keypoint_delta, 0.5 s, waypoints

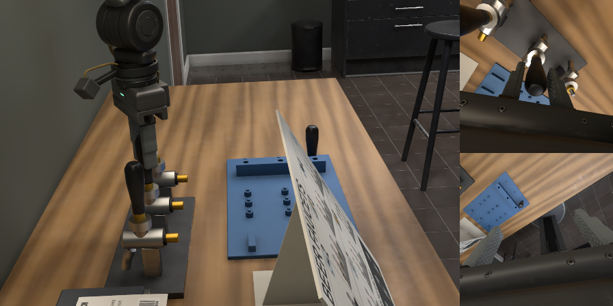R 98 41 1326, 0 100 0, 36 0 93, 110. L -152 387 892, 0 100 0, -48 0 88, 34. Camera 552, -2 40 92, 100 5 0

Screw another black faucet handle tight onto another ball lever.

R500501500 L500500500516499469484500529
